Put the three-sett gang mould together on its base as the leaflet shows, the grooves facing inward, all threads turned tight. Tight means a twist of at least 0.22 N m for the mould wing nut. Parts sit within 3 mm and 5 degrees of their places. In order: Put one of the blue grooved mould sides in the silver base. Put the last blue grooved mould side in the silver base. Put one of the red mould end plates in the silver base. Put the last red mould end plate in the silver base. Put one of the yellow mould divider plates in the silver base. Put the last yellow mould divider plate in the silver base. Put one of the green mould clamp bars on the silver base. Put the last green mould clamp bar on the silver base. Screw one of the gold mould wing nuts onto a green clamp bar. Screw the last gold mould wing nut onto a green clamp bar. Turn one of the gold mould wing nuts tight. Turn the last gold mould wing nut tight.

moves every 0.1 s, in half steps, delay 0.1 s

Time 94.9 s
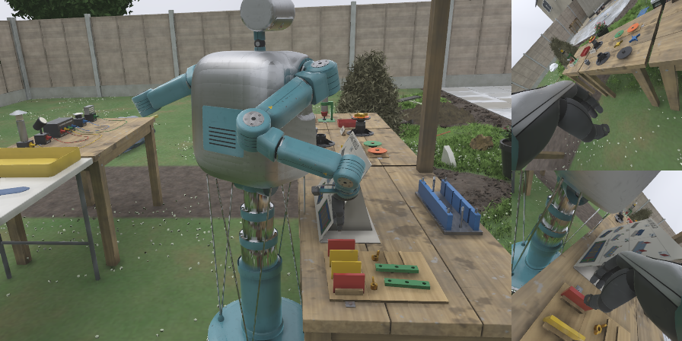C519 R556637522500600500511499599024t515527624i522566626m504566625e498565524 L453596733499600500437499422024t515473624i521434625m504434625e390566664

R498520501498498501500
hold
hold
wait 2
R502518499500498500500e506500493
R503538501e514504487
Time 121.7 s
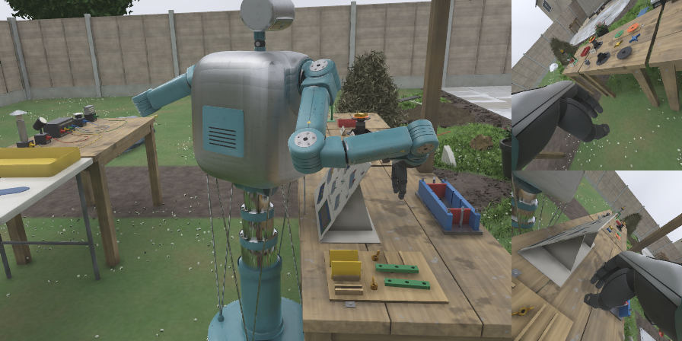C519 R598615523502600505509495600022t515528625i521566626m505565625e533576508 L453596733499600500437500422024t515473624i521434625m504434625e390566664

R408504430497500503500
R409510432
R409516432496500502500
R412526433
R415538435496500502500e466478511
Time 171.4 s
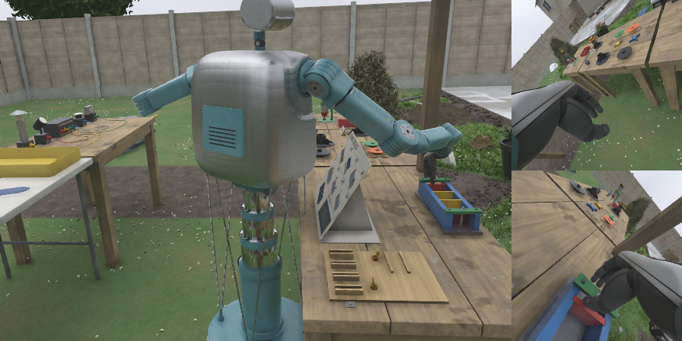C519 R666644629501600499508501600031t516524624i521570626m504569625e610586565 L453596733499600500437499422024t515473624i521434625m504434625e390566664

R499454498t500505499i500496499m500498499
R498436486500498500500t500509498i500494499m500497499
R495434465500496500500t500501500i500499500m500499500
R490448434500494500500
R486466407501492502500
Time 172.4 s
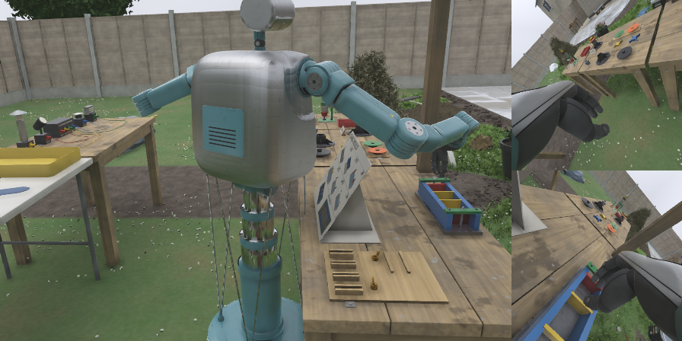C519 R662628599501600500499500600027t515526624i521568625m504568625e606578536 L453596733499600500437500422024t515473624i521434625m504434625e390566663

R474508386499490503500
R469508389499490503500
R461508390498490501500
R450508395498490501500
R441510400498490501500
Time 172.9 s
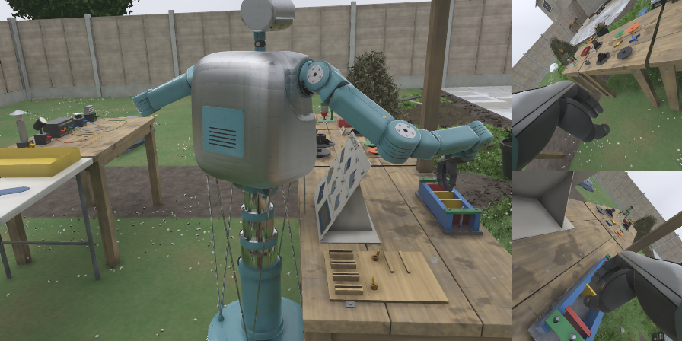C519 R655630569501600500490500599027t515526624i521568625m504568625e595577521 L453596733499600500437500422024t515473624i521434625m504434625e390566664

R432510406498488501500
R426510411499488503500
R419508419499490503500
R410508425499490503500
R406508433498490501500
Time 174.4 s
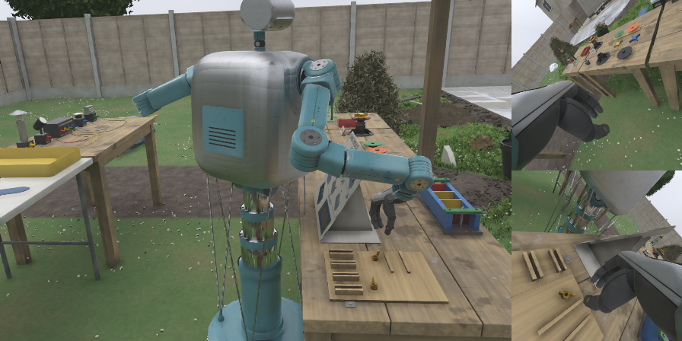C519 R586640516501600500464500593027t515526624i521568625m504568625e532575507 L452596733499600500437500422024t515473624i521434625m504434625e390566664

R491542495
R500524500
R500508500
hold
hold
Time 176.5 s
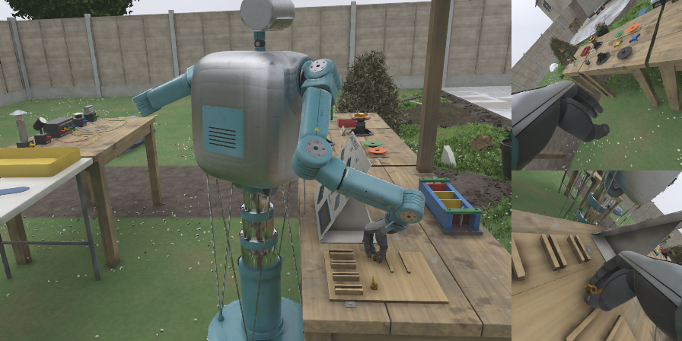C519 R583660515500600500462500592017t515529624i521563626m504561625e535582511 L453596733499600500437499422024t515473624i521434625m504434625e390566664

Rt500504500i500494500m500495500
Rt500502500i500494500m500497500
Rt500499500i500493500m500500499
Ri500492499m500501499
Rt500504499i500496498m500498499
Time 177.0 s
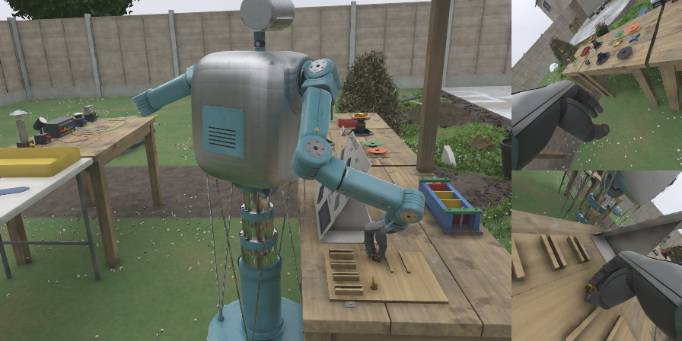C519 R583659515500600500462500592012t515530625i522558627m504558625e535582511 L453596733499600500437499422024t515473624i521434625m504434625e390566664

Rt501511497i499495497m500496499
Rt501517496i499494497m500495499
Rt502517495i499492497
Rt501515496m500495498
hold
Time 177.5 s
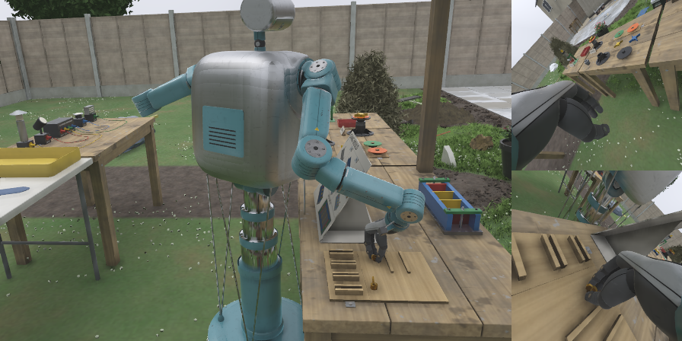C519 R583660514500600500462500592008t515533624i521556625m504557625e535582511 L453596733499600500437499422024t515473624i521434625m504434625e390566664

hold
R498480501m501495498
R500454500
R502424499502502499500t501510497i499494498m501496498
R504406500502504499500
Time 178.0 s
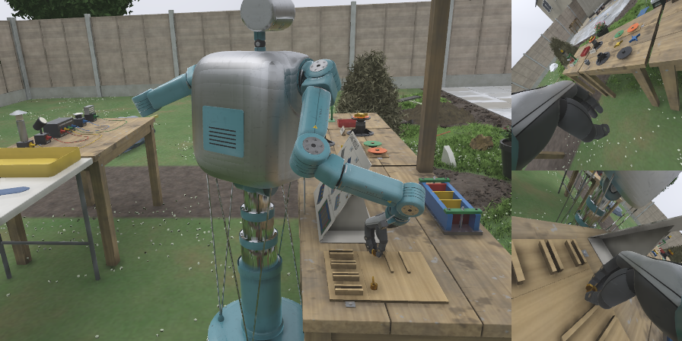C519 R583653514500600500462500592009t515533624i521556625m504557625e534580510 L453596733499600500437499422024t515473624i521434625m504434625e390566664

R508394498500504500500
R514388498500504500500t501512496i500492497m500495498
R522388496500504500500t501513496
R532390492502504499500t501514496i499491497m500494498
R543394489503506501500
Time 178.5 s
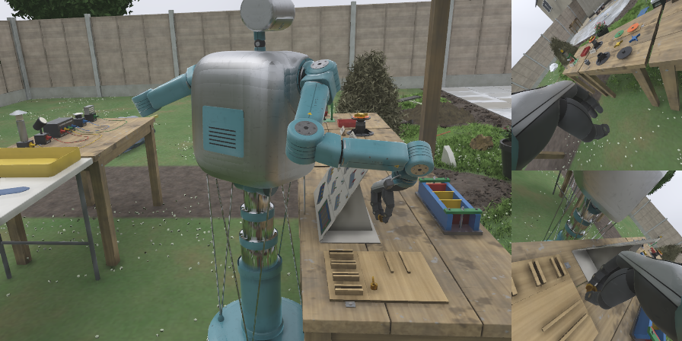C519 R587625514501600499465501594008t516533624i522556625m504557625e530569504 L453596733499600500437499422024t515473624i521434625m504434625e390566664

R558402487501506502500
R577418485500506500500
R591436482
R603462479502504499500
R610482480500506500500e612500499
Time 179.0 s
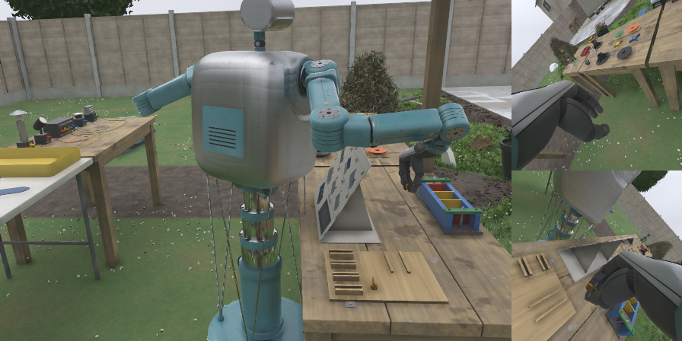C519 R605604510500600500469500595008t516533624i521556626m504556626e545560498 L453596733499600500437499422024t515473624i521434625m504434625e390566664

R614494489500506500500e613510512
R615498502499506498500
R611500522499506498500
R606502539497506499500
R596502560497506499500
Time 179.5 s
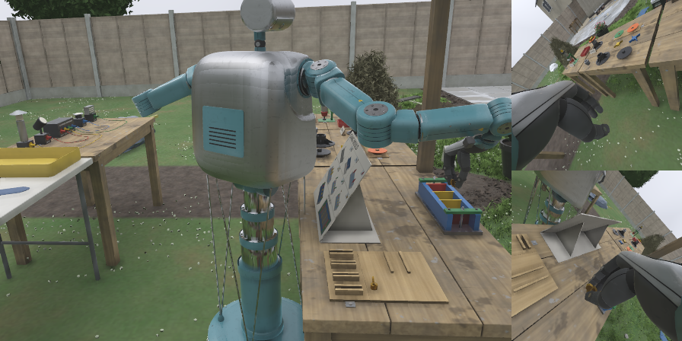C519 R634602511500600501475499597008t516533624i521556626m504556626e574559501 L453596733499600500437499422024t515473624i521434625m504434625e390566664

R583500576499506498500
R568500590501506497500e551494525
R557502599501506497500t500513496i500492497m501494497e543492522
R547512602500506500500e537494523
R544524601500506500500e538498526
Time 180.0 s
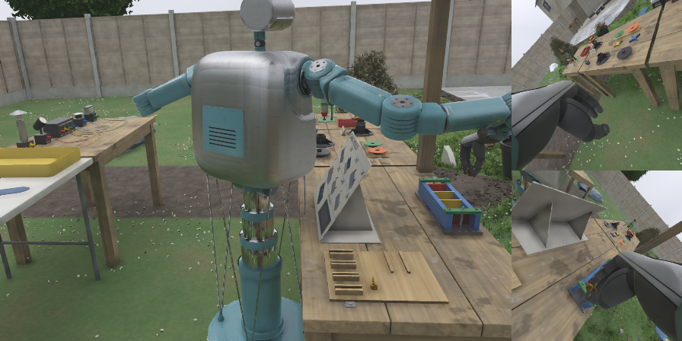C519 R654603533500600501480500598008t516533624i521556626m504556626e591557509 L453596733499600500437499422024t515473624i521434625m504434625e390566664

R539544594502506499500e537498527
R534566583
R526586565502504499500
R518598544501504497500
R511596524501504497500
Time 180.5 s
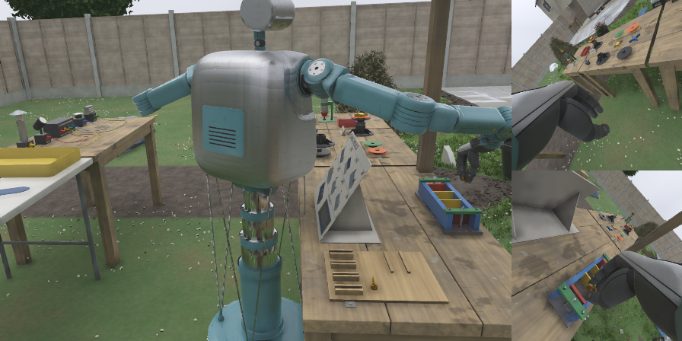C519 R662618555500600500484500599008t516533624i522556626m505556626e602556517 L453596733499600500437499422024t515473624i521434625m504434625e390566664

R505586511e516524526
R501568506m500493496e510524522
R501548502
R500526500
R500510500500502500500
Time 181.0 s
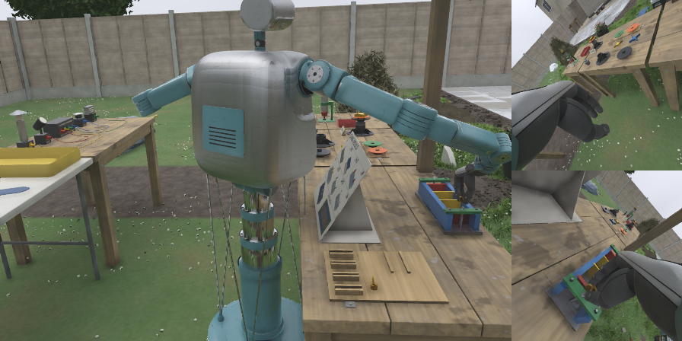C519 R664636557501600501485499599008t516533624i522556626m504556625e606562523 L453596733499600500437499422024t515473624i521434625m504434625e390566664

hold
hold
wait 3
R498506501
R498512501498500501500
R500512500
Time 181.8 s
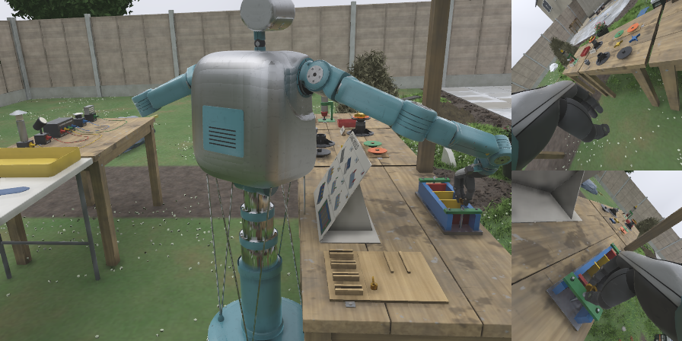C519 R664637557501600501486499599008t516533624i522556626m504556625e606563524 L453596733499600500437499422024t515473624i521434625m504434625e390566664

R500508500
R499508498
R500508500
R500508500
R500510500
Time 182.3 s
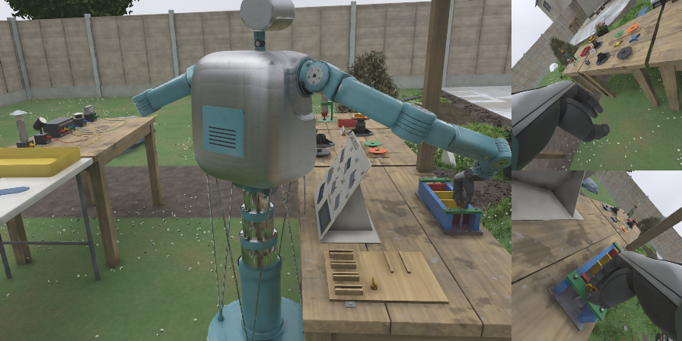C519 R664640557501600500486500599008t516533624i522556626m504556625e606565525 L453596733499600500437499422024t515473624i521434625m504434625e390566664

hold
hold
R498504501498530501500e477504473
R501504502498560501500e450512453
R500502500500574500500i499495498
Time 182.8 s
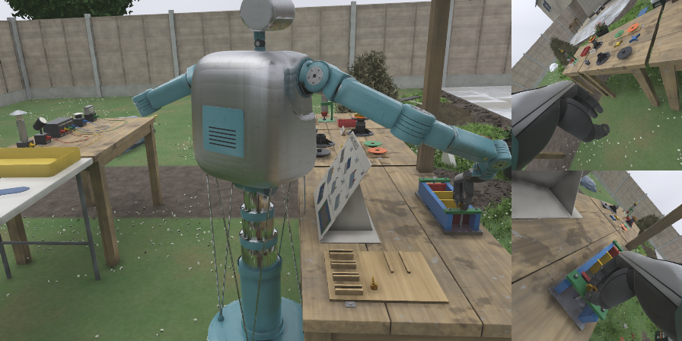C519 R664641557500600500494500600008t515532624i522555625m504556624e605566524 L453596733499600500437499422024t515473624i521434625m504434625e390566664

R502502499502580499500
R502504499500584500500
R504502498500580500500
R502502499502570499500
R500502500502560499500e488476483
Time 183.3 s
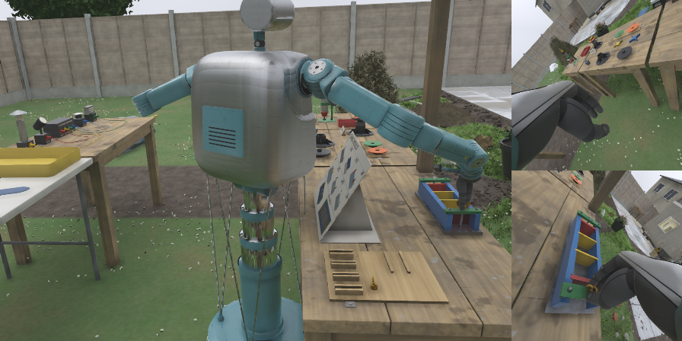C519 R664641557500600499560501580008t515532624i522556625m504556625e593562511 L452596733499600500437500422024t515473624i521434625m504434625e390566664

R500502500502556499500e473520490
R502502499502550499500
R502502499502530499500
Rt502514496m501492496
hold
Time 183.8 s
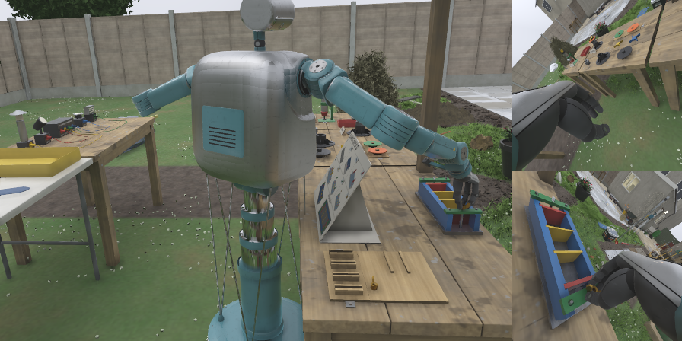C519 R664641558500600500588500547008t514532624i522556625m504556625e588564509 L452596733499600500437499422024t515473624i521434625m504434625e390566664

hold
Rt501509498i499496499m500495498
Rt500502500i500499500m500499500
Rt500499500i500501500m500501500
Rt500499500i500502500m500502500
Rt500499500i500502500m500502500
Rt500498500i500503500m500503500
Rt500495500i500508500m500507500
Rm500507500
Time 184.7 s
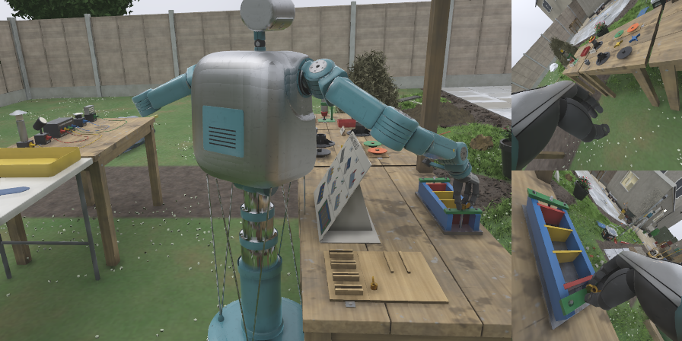C519 R664641557500600500589500547014t515530625i522558626m505559625e588564509 L453596733499600500437499422024t515473624i521434625m504434625e390566664

Rt500499500
hold
hold
hold
R500478500t500498500i500503500m500502501e491502495
R499454498e479510492
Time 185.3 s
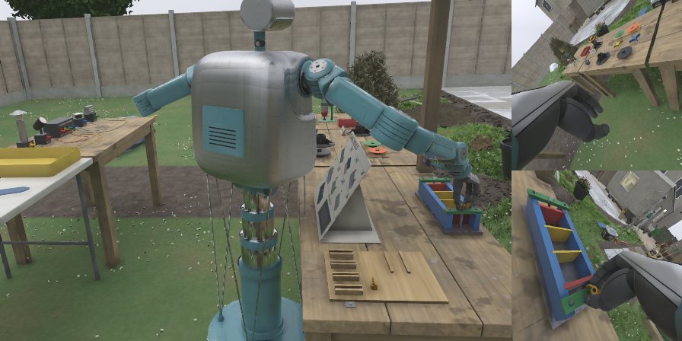C519 R664641557500600500589500547024t515527625i522566626m504566625e588564509 L453596733499600500437499422024t515473624i521434625m504434625e390566664

R492438493m500502500e466516489
R485432483e456524490
R468444460e433538489
R449460437e417538487
R436482419e405534489
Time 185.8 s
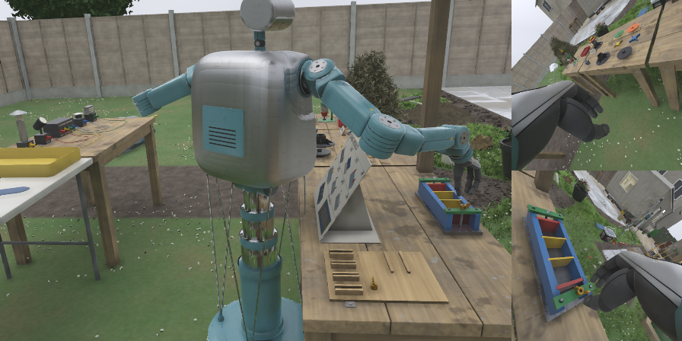C519 R661627553500600500588500547028t515525625i522569626m504568625e577569506 L453596733499600500437499422024t515473624i521434625m504434625e390566664

R431496413e404534498
R430506414e406534506
R430510415e412534514
R429510416e417518512
R425510418498502501500e423512514
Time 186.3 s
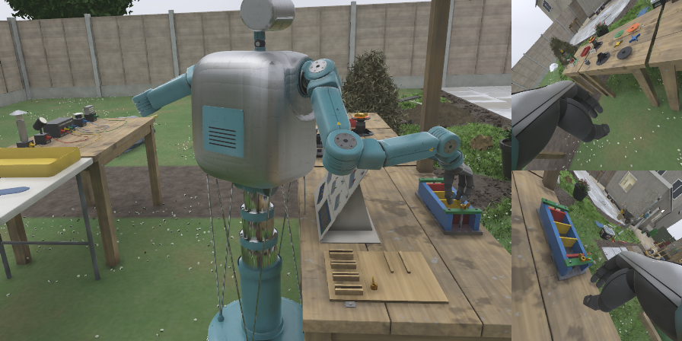C519 R643625531500600501589499547028t515525625i522569626m504568625e552579506 L453596733499600500437500422024t515473624i521434625m504434625e390566664

R421510420498504501500e423512520
R417510426500508500500e427504518
R415510429501516502500e424494517
R413510430499522503500
R411510435498528501500
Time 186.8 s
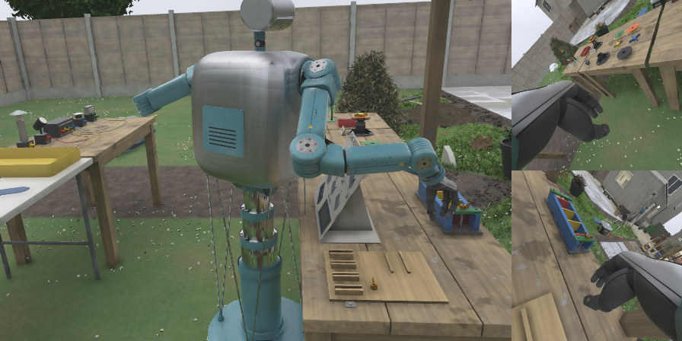C519 R622628510500600500591500541028t515525625i522569626m504568625e531580511 L453596733499600500437499422024t515473624i521434625m504434625e390566664

R408510439500530500500
R405510442500532500500e421478534
R402512446500534500500e422452522
R403514448500534500500e426436516
R404518449501532502500e437436516
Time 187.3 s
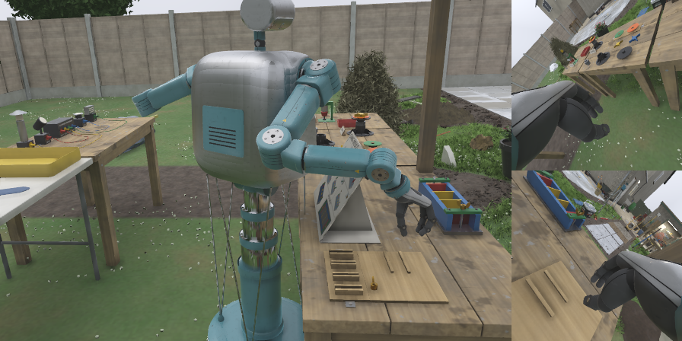C519 R598630494500600500599500514028t515525625i522569626m504568625e510574518 L453596733499600500437500422024t515473624i521434625m504434625e390566664

R408530452500530500500e452454520
R416544455500530500500e463478526
R436556466500524500500e483496516
R459562477501518502500e499502503
R480556489499510503500e506504495
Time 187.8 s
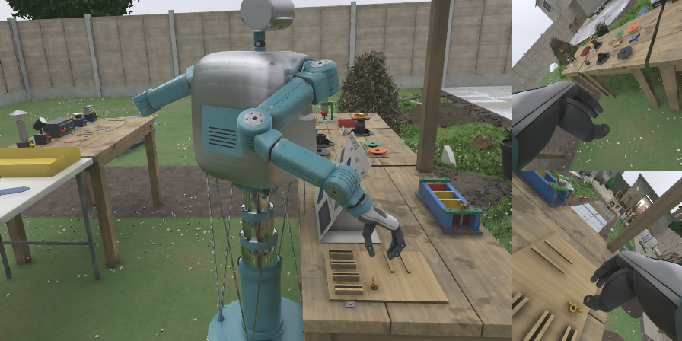C519 R575639482501600500599499487028t515525625i522569626m504568625e499565523 L453596733499600500437499422024t515473624i521434625m504434625e390566664

R494542496498504501500e509504491
R500522500
R500508500
hold
hold
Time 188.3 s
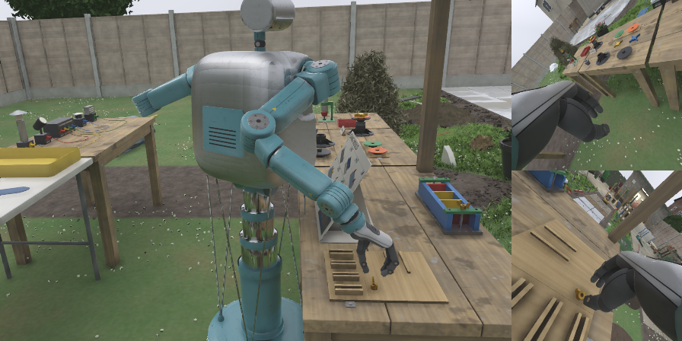C519 R573649481500600500598500482028t515525625i522569626m504568625e500566522 L453596733499600500437499422024t515473624i521434625m504434625e390566664

hold
R501514502e505500496
R499528503e511504491
R498538501500498500500e515506489
R498542501e517512490
R500536500e515514493
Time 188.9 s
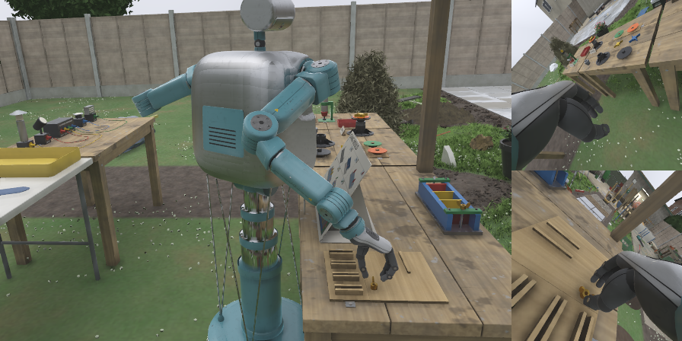C519 R573654481500600500599500483028t515525625i522569626m504568625e502567520 L453596733499600500437499422024t515473624i521434625m504434625e390566664

R501530502e512514497
R500516500
hold
hold
Rt500500499
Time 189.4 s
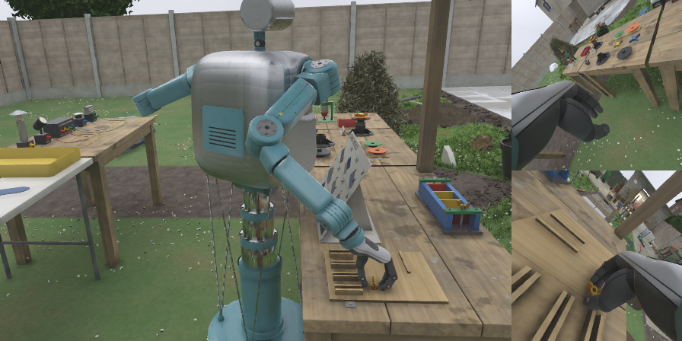C519 R573660481500600500599500483028t515525625i522569626m504568625e505569519 L453596733499600500437499422024t515473624i521434625m504434625e390566664

hold
Rt500506500i499494500m500495500
Rt500504500
Rt500504500i500494500m500495500
Rt500504500i500493500m500495500
Ri500494500m500495500
Rt500504500i500493499m500495500
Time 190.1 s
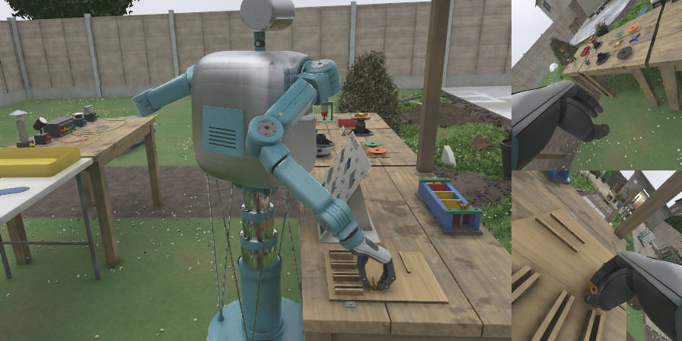C519 R573660481500600500599500483017t515530624i521562626m504562625e505569520 L453596733499600500437499422024t515473624i521434625m504434625e390566664

Rt500504500i500492499m500495500
Rt500502499i500497499m500499499
Rt500507498i500495498m500499499
Rt501513496i499493497m500498498
Rt501514496i499492497m500496498
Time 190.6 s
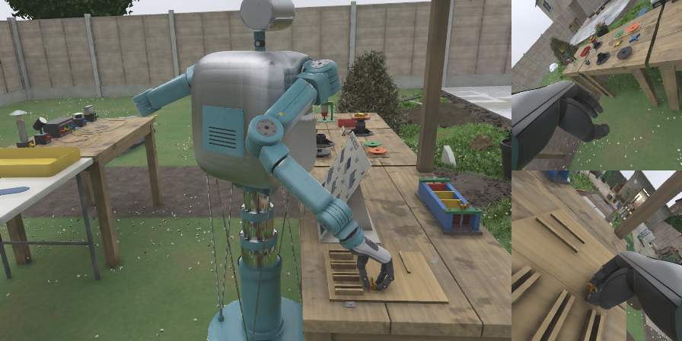C519 R572660481500600500599500483011t515532624i521557626m504559625e505569520 L453596733499600500437499422024t515473624i521434625m504434625e390566664

Rt502514496i499492497
Rt501509497i500494498m500497499
hold
hold
R500478500500498500500
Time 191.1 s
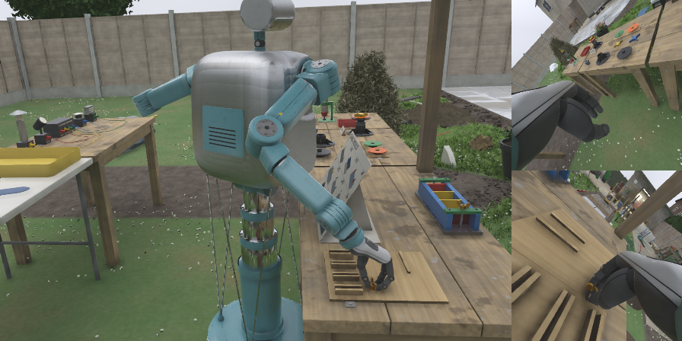C519 R572660481500600500599500483009t515533624i522557625m504559625e505569520 L453596733499600500437499422024t515473624i521434625m504434625e390566664

R503454501500496500500e485476500
R506426504500488500500e476478511
R512410508500482500500e477490517
R526402512500476500500e485492511
R540402519502472499500t502511497i499493497m500496498e501496497
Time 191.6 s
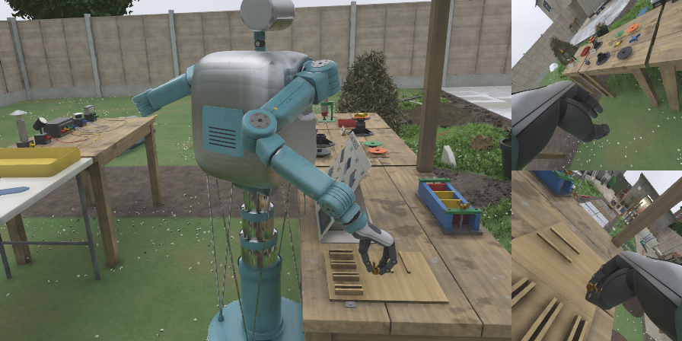C519 R574646482500600500600500491009t515533624i522557625m504559625e501565521 L453596733499600500437499422024t515473624i521434625m504434625e390566664

R556410527502468499500t502512496i499492497m500495498e516496482
R569422536500466500500t502513496e529500471
R583438541500466500500e542500461
R589452545502466499500e556504454
R595464549502464499500e573526458
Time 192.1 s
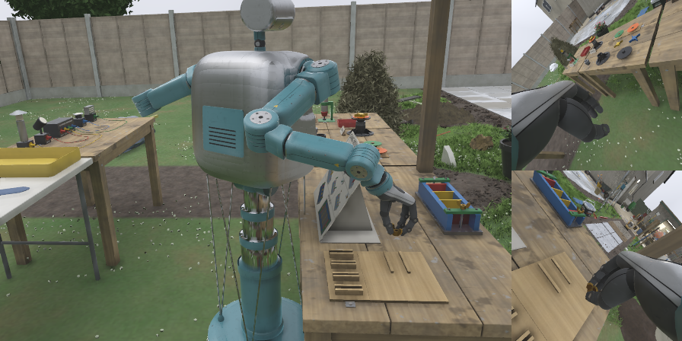C519 R589624490500600500598500520009t515534624i522556625m504559625e505564516 L453596733499600500437499422024t515473624i521434625m504434625e390566664

R599474552502462499500e587552469
R600484551500462500500e601568480
R600492551500464500500e611568489
R601496553500464500500e612550490
R598498556499464498500
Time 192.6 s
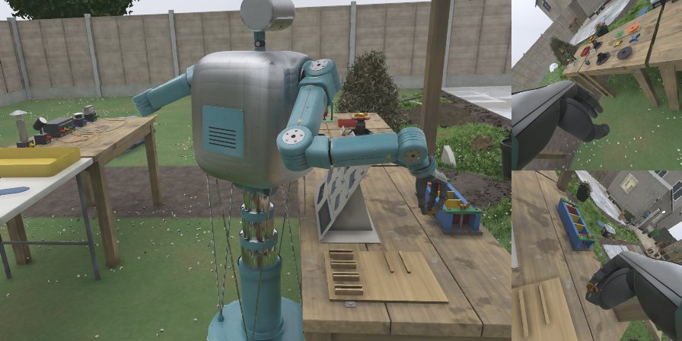C519 R615618503500600501586500551009t515534624i522556625m504559625e529577509 L453596733499600500437499422024t515473624i521434625m504434625e390566664

R596498560499466498500
R592500566502466499500
R586500573502468499500
R582500577500470500500
R575500582500472500500
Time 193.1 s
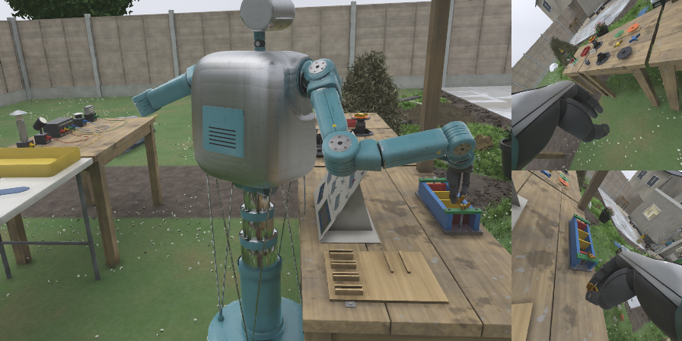C519 R640617520500600501566499575009t515534624i522556625m504559625e557579506 L453596733499600500437499422024t515473624i521434625m504434625e390566664

R570500589500476500500
R563498594501484497500
R558498597501490497500
R549500601
R541500604
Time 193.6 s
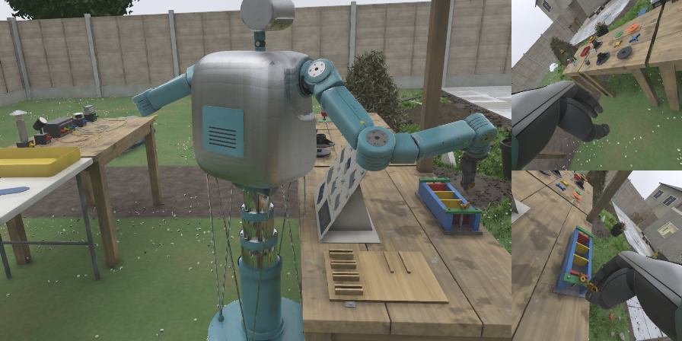C519 R657617544500600501550499586009t515534624i522556625m504559625e579577511 L453596733499600500437499422024t515473624i521434625m504434625e390566664

R534500608
R526498609
R520498610e549486526
R514500612
R511500614
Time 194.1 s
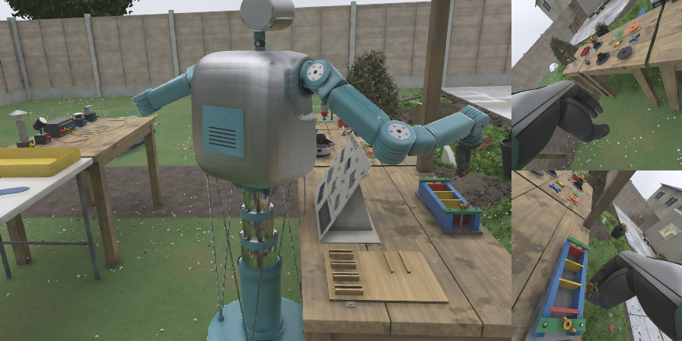C519 R666617572500600501550499587009t515534624i522556625m504559625e593575519 L453596733499600500437499422024t515473624i521434625m504434625e390566664

R508500613
R508500613
R508502613
R508510613t503513496m501495498
R509518610
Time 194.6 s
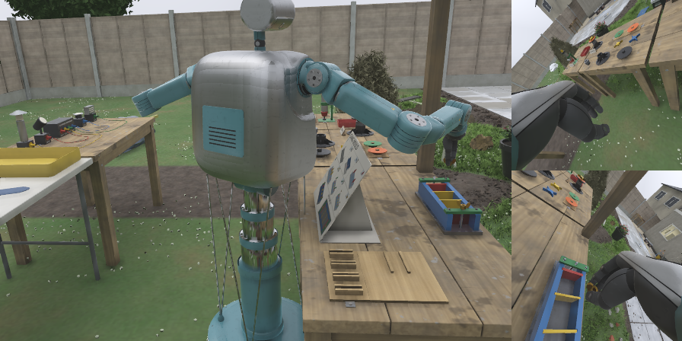C519 R668618602500600501550499587009t515534624i522556625m504559625e606572530 L453596733499600500437499422024t515473624i521434625m504434625e390566664

R507532607
R506546599
R503560573
R503566545
R500560520
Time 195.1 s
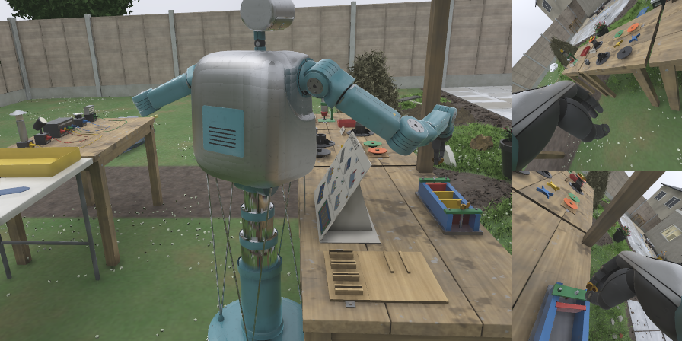C519 R670627627500600501550499587009t516533624i522557625m505558625e611581552 L453596733499600500437499422024t515473624i521434625m504434625e390566664

R500544504
R498524501500500500500t502511497i499493498m500496498
Rt501509498i499494498
hold
Rm500497499
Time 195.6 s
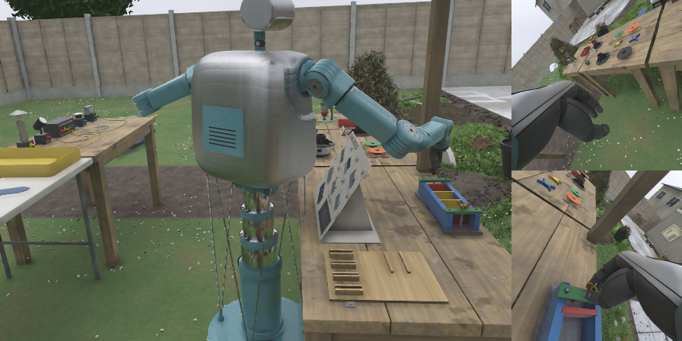C519 R670637630500600501550499587009t516533624i521557626m505558625e610585556 L453596733499600500437499422024t515473624i521434625m504434625e390566664

hold
hold
Re505494496
Re515478489
Re521466484
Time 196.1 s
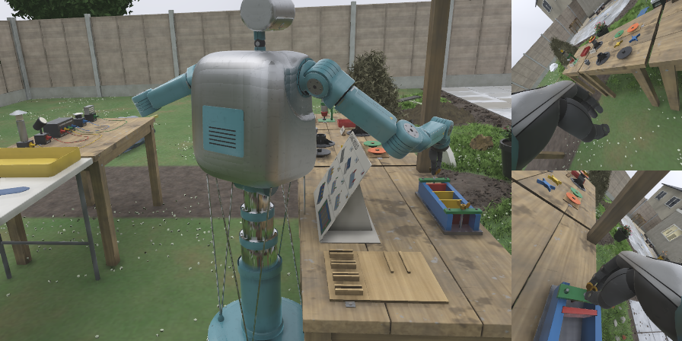C519 R670637630500600501550499587009t516533624i521557626m504558625e610584556 L453596733499600500437499422024t515473624i521434625m504434625e390566664

Re524460485
Re523460487
Re522460490
Re519462493
Re518464496
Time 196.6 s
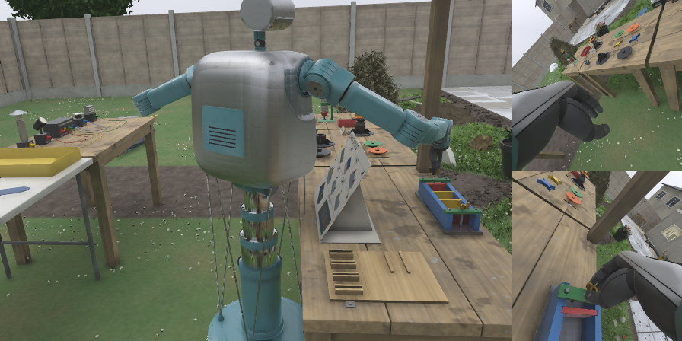C519 R670637630500600501550499587009t516533624i521557626m504558625e616574553 L453596733499600500437499422024t515473624i521434625m504434625e390566664

Re517466499
Re515468500
Re514468502
R500500500
Re505488502
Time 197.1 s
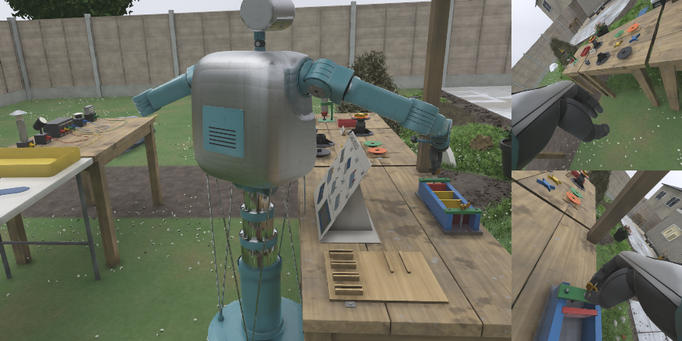C519 R670637630500600501550499587009t516533624i521557626m504558625e620565552 L453596733499600500437499422024t515473624i521434625m504434625e390566664

hold
hold
hold
R499504498
R499510498
